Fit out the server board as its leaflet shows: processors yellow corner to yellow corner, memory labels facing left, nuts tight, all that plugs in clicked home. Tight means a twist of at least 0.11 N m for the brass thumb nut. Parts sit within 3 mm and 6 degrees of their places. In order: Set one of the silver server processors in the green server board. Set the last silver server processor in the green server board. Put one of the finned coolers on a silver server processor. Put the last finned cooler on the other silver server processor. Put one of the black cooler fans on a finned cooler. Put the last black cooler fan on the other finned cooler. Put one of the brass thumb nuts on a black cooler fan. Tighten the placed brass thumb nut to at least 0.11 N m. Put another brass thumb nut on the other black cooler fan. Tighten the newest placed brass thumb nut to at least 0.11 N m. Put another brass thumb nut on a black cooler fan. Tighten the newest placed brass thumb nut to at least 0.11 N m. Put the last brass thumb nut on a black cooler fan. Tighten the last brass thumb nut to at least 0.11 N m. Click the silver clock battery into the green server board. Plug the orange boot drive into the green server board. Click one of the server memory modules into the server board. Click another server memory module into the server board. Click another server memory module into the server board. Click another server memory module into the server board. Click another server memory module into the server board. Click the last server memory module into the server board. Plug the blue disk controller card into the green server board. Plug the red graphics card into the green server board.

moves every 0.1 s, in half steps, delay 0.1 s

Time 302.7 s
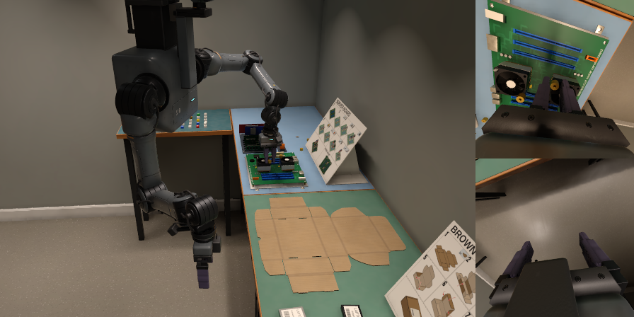C527 R472702472500600500496500400094e423679542 L531705656500600500403500475023e511607720

L500502500500392500500
L500500500500392500500e502498499
L498500501500390500500
L500498500500390500500
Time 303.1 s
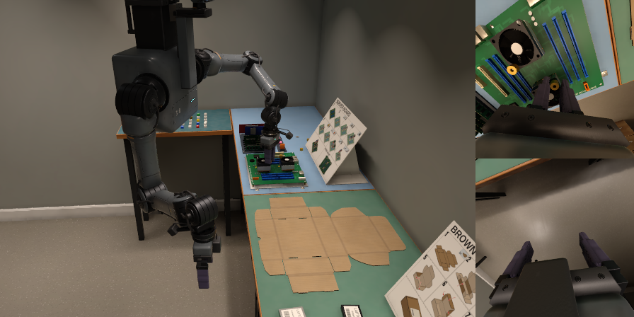C527 R472702472500600500496500400094e423679542 L531705656500600500454500411023e511608720

L500500500500392500500
L500500500500390500500
L500500500500390500500
L500500500500392500500
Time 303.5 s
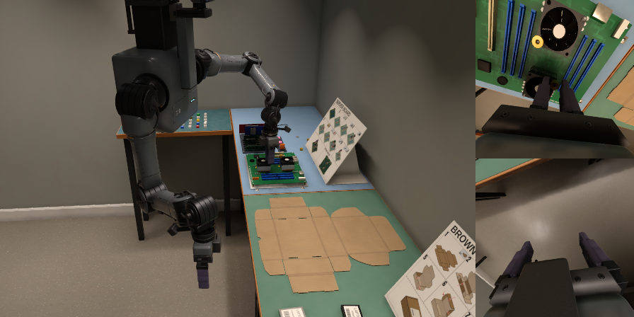C527 R472702472500600500496500400094e423679542 L531705656500600500535500406023e510609721

L500502500500390500500e502498499
L500500500500390500500
L500500500500390500500
L500500500501390502500
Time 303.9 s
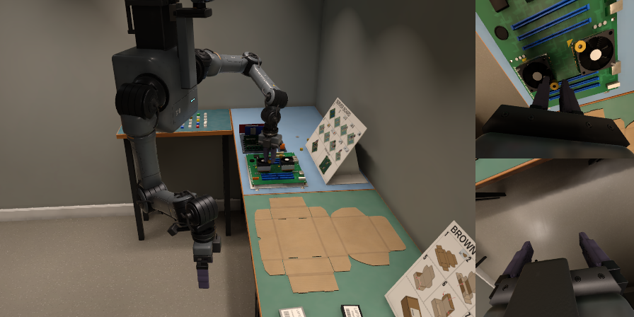C527 R472702472500600500496500400094e423679542 L531705656500600500596500473023e510610721

L500500500500392500500
L499500498500392500500
L500500500500390500500
L500500500500390500500e500500500
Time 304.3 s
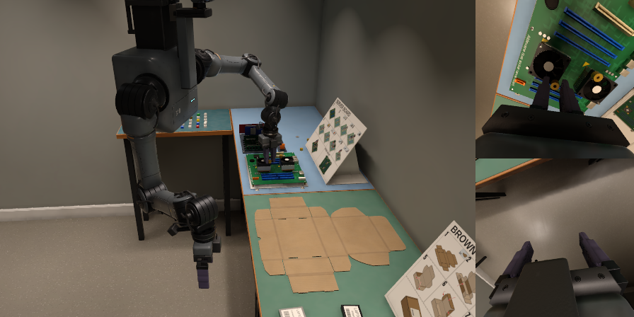C527 R472702472500600500496500400094e423679542 L531705656500600500590500544023e510611721

L500502500500390500500
L500500500500398500487
L500500500500438500500
L500500500500478500500
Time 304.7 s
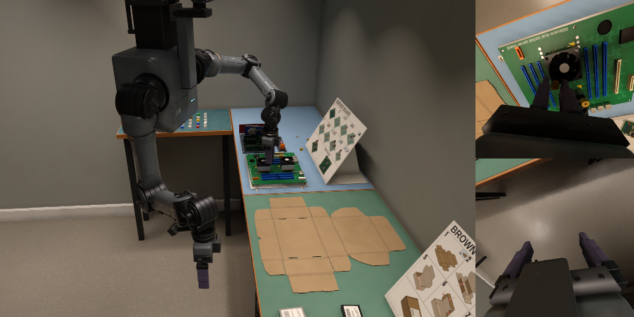C527 R472702472500600500496500400094e423679542 L531705656500600500534500594023e510612721

hold
hold
L500500500
L500500500498502501495
hold
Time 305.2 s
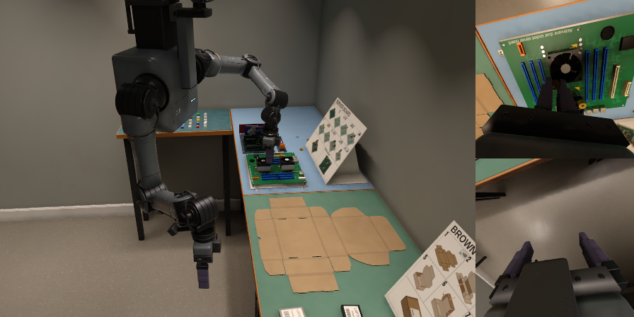C527 R472702472500600500496500400094e423679542 L531705656500600500530500595014e509612721

L500500500500500500500
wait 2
L500500500500546500500
L500500500500592500500
L500500500500608500500e504490500
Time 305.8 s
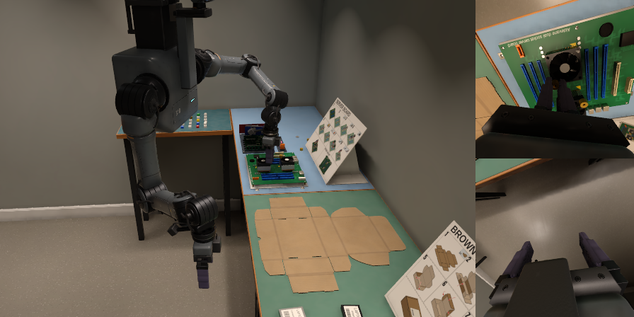C527 R472702472500600500496500400094e423679542 L531705656500600500543500590014e509612721

L500500500500610500500
L500500500500610500500
L500500500500610500500
L500500500500610500500
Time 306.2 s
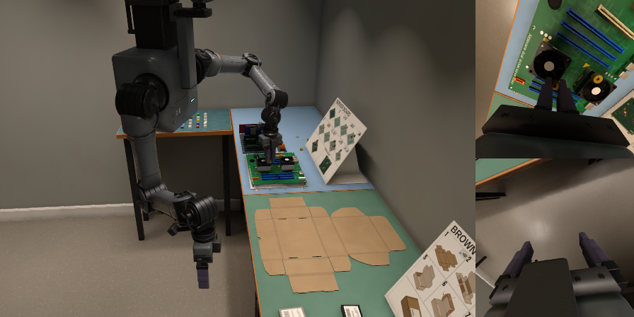C527 R472702472500600500496500400094e423679542 L531705656500600500596500529014e510611720

L500500500500608500500
L500500500500608500500
L500500500500610500500e504490500
L500500500500610500500
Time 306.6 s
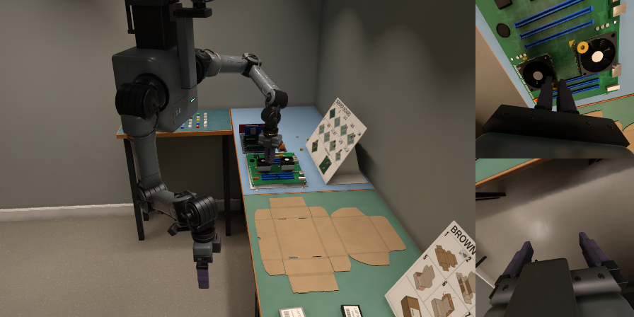C527 R472702472500600500496500400094e423679542 L531705656500600500586500448014e510611720

L500500500500610500500
L500500500500608500500
L500500500498608501500
L500500500498610501500
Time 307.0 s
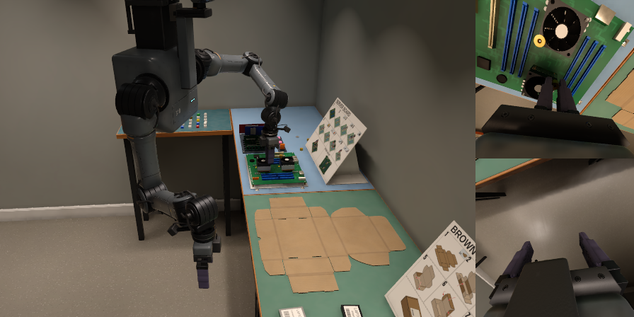C527 R472702472500600500496500400094e423679542 L531705656500600500519500402014e511609720

L500500500500610500500e503492501
L500500500499610498500
L502500499499610498500
L502500499500610500500
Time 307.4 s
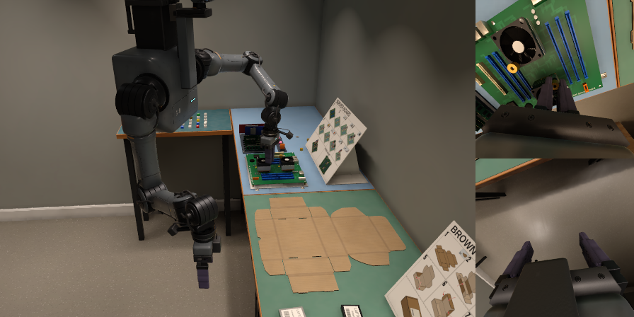C527 R472702472500600500496500400094e423679542 L531705656500600500439500420014e511608720

L500500500500610500500
L500500500500610500500e503492498
L500500500500608500500
L500500500500608500500
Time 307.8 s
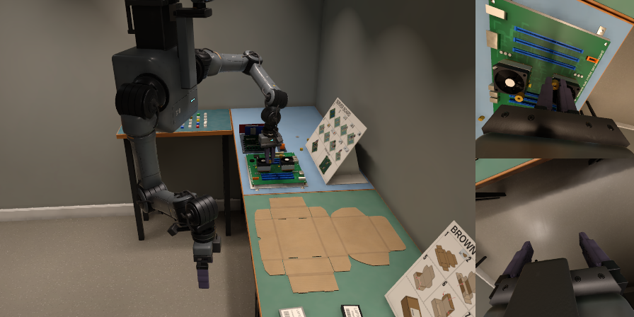C527 R472702472500600500496500400094e423679542 L531706656500600500400500502014e512607720

L500500500500610500500
L499500498500610500500
L499500498500602500510
L499500498500564500509e505492497
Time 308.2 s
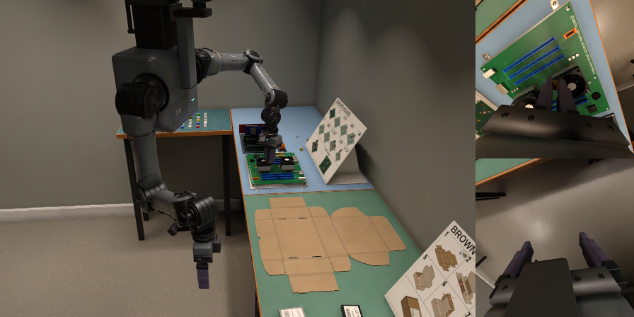C527 R472702472500600500496500400094e423679542 L531706656500600500427500569014e512607720

hold
hold
hold
L501500502
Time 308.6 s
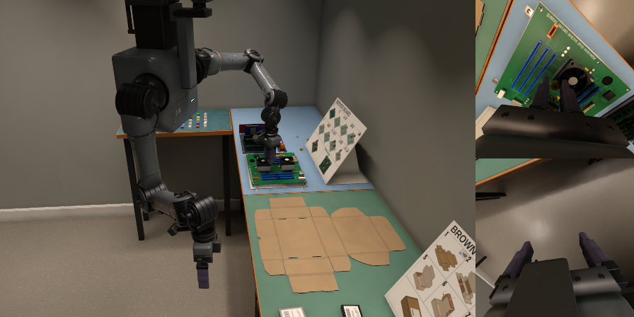C527 R472702472500600500496500400094e423679542 L531706656500600500449500586023e512606719

hold
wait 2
L500500500500454500500
L500500500500408500500
L500500500500392500500
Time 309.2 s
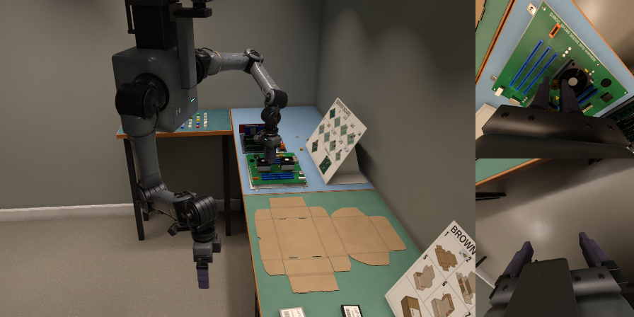C527 R472702472500600500496500400094e423679542 L531705656500600500437500578023e512606720

L500500500500390500500
L500500500500390500500
L500500500500390500500e500500500
L500500500500390500500
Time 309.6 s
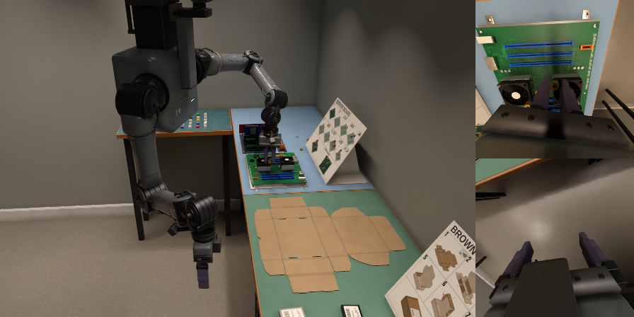C527 R472702472500600500496500400094e423679542 L531706656500600500400500506023e511608720

L500498500500392500500
L500500500500392500500
L500500500500390500500
L500500500500390500500
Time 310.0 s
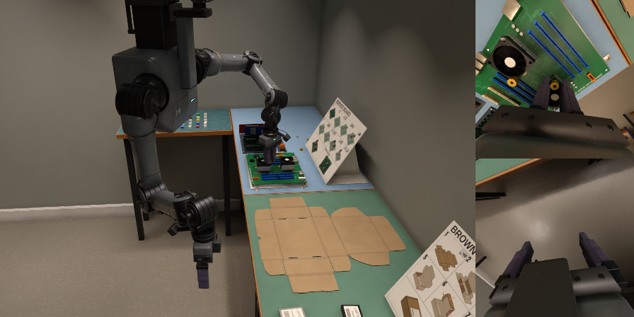C527 R472702472500600500496500400094e423679542 L531706656500600500436500423023e511609720

L500500500500390500500e500500500
L500500500500390500500
L500500500500392500500
L500500500500392500500
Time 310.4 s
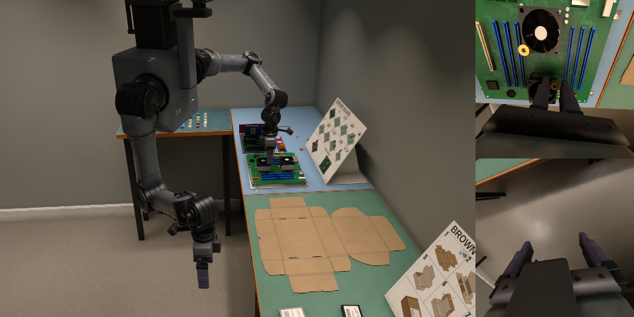C527 R472702472500600500496500400094e423679542 L531705656500600500505500400023e511609720

L500500500500390500500
L500500500500390500500e502498499
L500500500501390502500
L500500500500392500500
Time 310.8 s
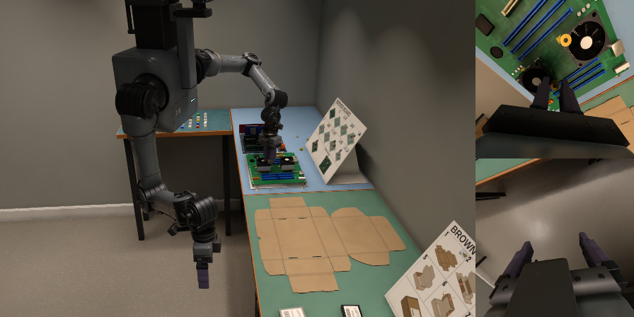C527 R472702472500600500496500400094e423679542 L531706656500600500577500436023e510610721

L499500498500392500500
L500500500500390500500
L500500500500390500500
L500500500500390500500
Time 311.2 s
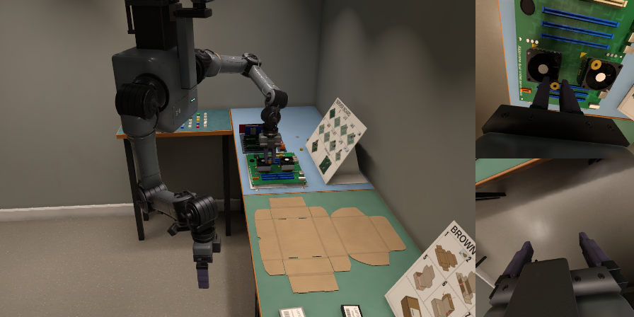C527 R472702472500600500496500400094e423679542 L531705656500600500599500515023e510611721

L500500500500390500500e502498499
L500500500500390500500
L500500500498400501486
L500500500498438501500
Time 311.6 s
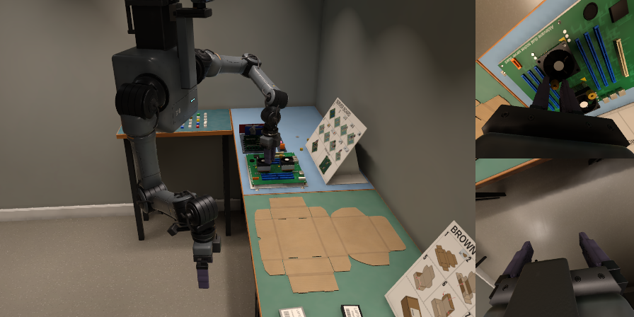C527 R472702472500600500496500400094e423679542 L531705656500600500555500584023e510611721

L500500500500478500500
L500500500
hold
hold
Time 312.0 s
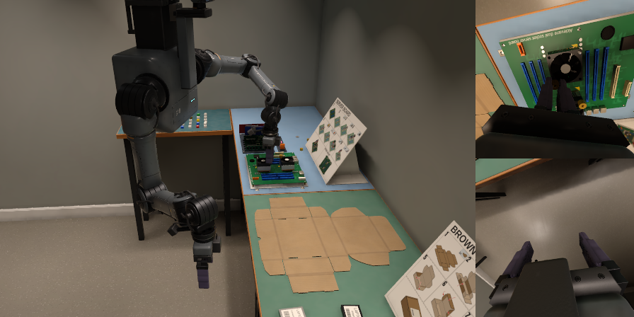C527 R472702472500600500496500400094e423679542 L531705656500600500530500595014e509612721

L500500500500500500494
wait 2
L500500500500546500500
L500500500500594500500
L500500500500608500500
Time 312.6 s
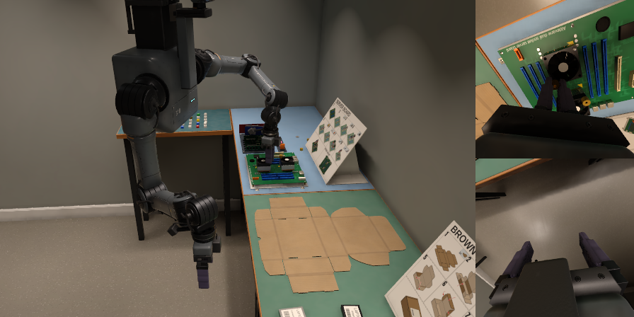C527 R472702472500600500496500400094e423679542 L531705656500600500552500585014e509612721

L500500500500608500500e505492497
L500500500500610500500
L500500500500610500500
L500500500500610500500
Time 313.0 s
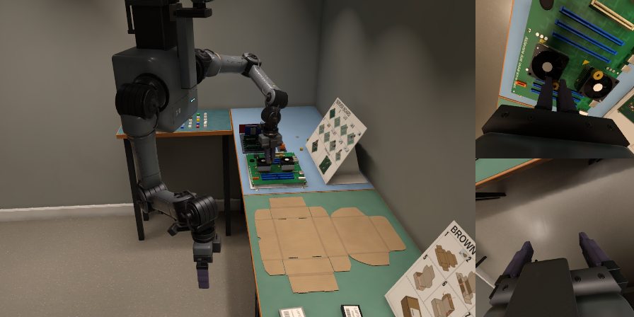C527 R472702472500600500496500400094e423679542 L531705656500600500598500519014e510611721

L500500500500610500500
L500500500500610500500
L500500500499608498500e502492499
L500500500499608498500
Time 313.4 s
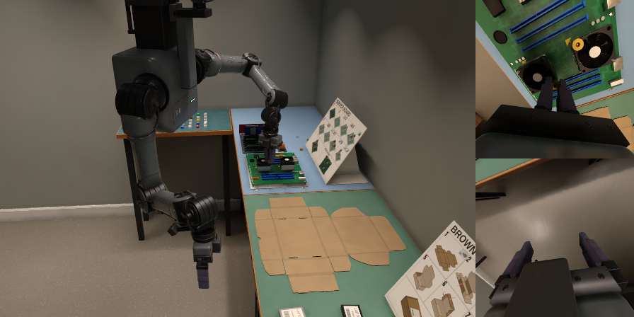C527 R472702472500600500496500400094e423679542 L531705656500600500579500439014e510611720

L500500500500610500500
L500500500500610500500
L500500500500610500500
L500500500500610500500e504490500
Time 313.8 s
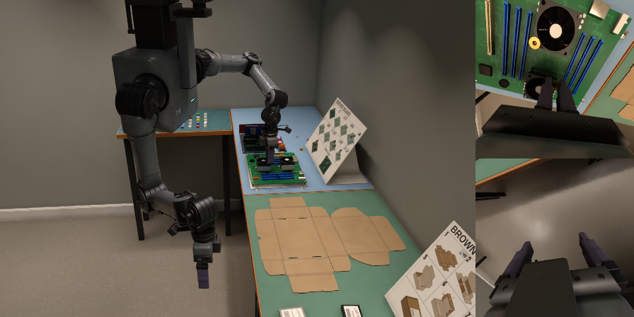C527 R472702472500600500496500400094e423679542 L531705656500600500509500400014e511609720

L500500500500610500500
L500500500500612500500
L500500500500612500500
L500500500500612500500
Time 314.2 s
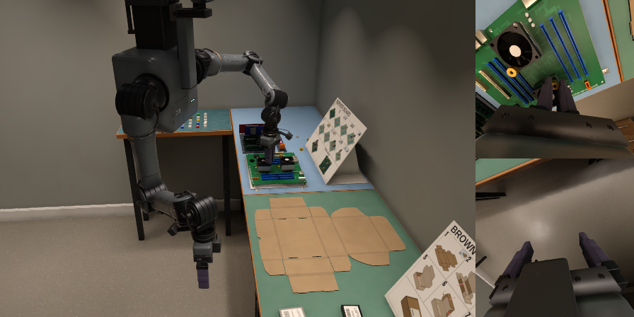C527 R472702472500600500496500400094e423679542 L531706656500600500432500427014e511608720

L500500500500612500500
L500500500500612500500
L500500500498610501500e503490498
L500500500498612501500
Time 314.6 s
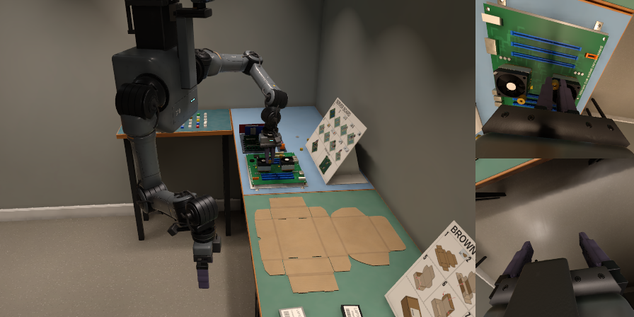C527 R472702472500600500496500400094e423679542 L531706656500600500400500501014e511608720

L500500500500612500500
L500500500499612498500
L500500500500604500510
L500500500500564500509
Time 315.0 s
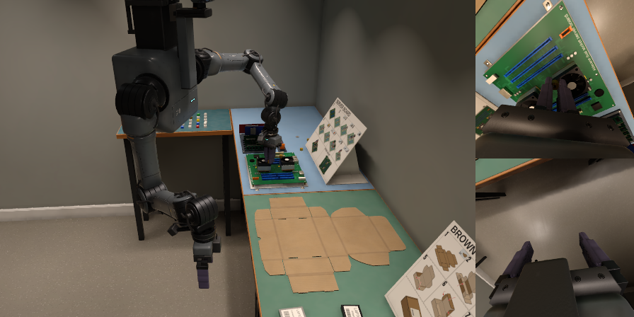C527 R472702472500600500496500400094e423679542 L531706656500600500434500575014e512607720

L500500500500524500500
hold
hold
hold
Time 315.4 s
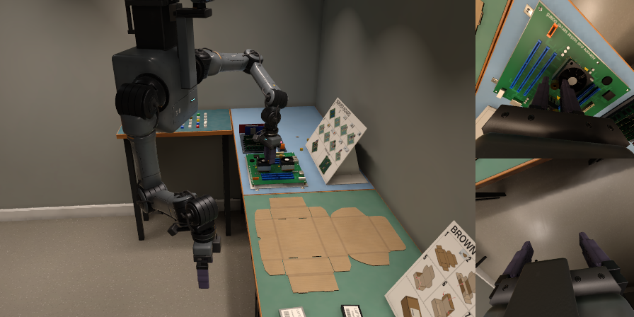C527 R472702472500600500496500400094e423679542 L531706656500600500449500586023e512607720

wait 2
L500500500500450500500
L500500500500402500500
L500500500500386500500e500500500
L500500500500386500500
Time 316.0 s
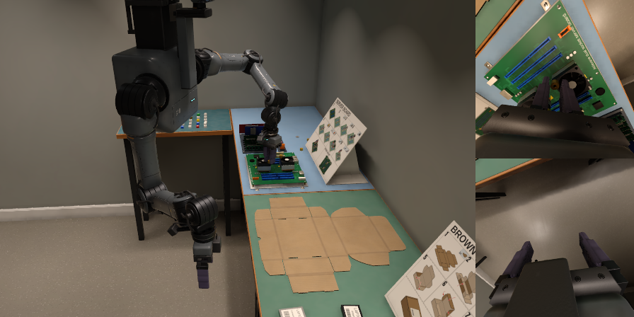C527 R472702472500600500496500400094e423679542 L531706656500600500422500562023e512607720

L499500498500386500500
L500500500500386500500
L500500500500386500500
L500500500500384500500e500500500
